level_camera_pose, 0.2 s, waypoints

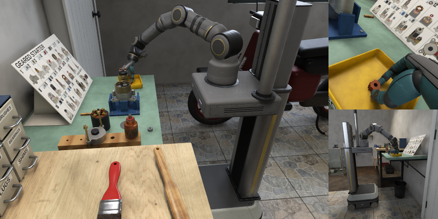R -190 541 1154, 18 94 -29, -85 0 -53, 5, tips 13 27 104, 13 52 105, 6 38 52. Base. Camera 1379, 0 53 85, 100 0 0
R453635539518594471415500447005t500500500i500500500m500500500 B500500500

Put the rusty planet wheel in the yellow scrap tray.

R453635539518594471415500447000t500503499i500497499
